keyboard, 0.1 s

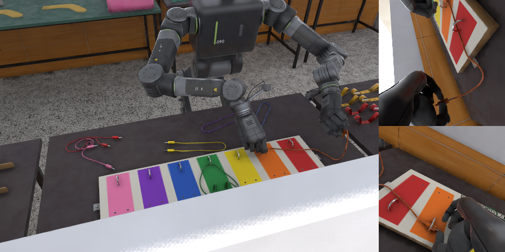R 228 709 714, 25 97 7, 26 0 -97, 11, tips 18 28 106, 17 65 107, 7 43 73, -10 40 65, -21 39 59. L 494 641 701, 56 50 -66, 77 0 64, 1, tips 18 -34 107, 19 -55 108, 7 -45 63, -10 -43 55, -22 -42 50. Base. Camera 748, -1 65 76, 100 1 0

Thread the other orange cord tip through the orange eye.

R> d2 f6 w1 l1 x1 middle 0 -1 -1 little -1 0 -1 L> x1
